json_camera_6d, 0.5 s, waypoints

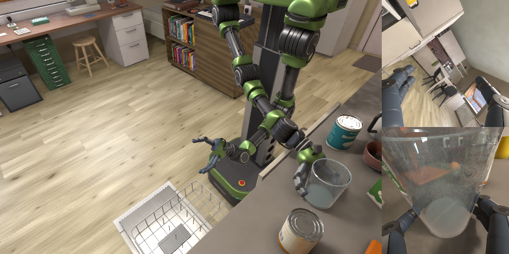R 407 202 711, -3 86 -51, -100 1 7, 83, tips 0 -49 145, 12 51 147, -12 50 147. L 36 122 951, -80 23 -56, -25 -97 -4, 117, tips 0 67 145, 12 -67 146, -12 -67 146. Camera 1687, -5 -74 -68
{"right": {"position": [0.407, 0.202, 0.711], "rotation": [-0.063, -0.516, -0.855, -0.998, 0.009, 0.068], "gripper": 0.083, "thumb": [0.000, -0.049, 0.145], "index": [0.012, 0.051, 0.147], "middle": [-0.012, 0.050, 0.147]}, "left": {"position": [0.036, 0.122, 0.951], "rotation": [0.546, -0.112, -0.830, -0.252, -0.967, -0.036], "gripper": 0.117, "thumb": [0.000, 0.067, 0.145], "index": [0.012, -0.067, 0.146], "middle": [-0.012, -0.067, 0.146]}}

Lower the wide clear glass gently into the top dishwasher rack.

{"right": {"position": [0.342, 0.137, 0.668], "rotation": [-0.248, -0.484, -0.839, -0.966, 0.186, 0.178], "gripper": 0.068, "thumb": [0.000, -0.026, 0.144], "index": [0.012, 0.032, 0.146], "middle": [-0.012, 0.027, 0.145]}, "left": {"position": [0.035, 0.116, 0.945], "rotation": [0.541, -0.117, -0.833, -0.258, -0.966, -0.033], "gripper": 0.117, "thumb": [0.000, 0.068, 0.145], "index": [0.012, -0.066, 0.146], "middle": [-0.012, -0.066, 0.146]}}
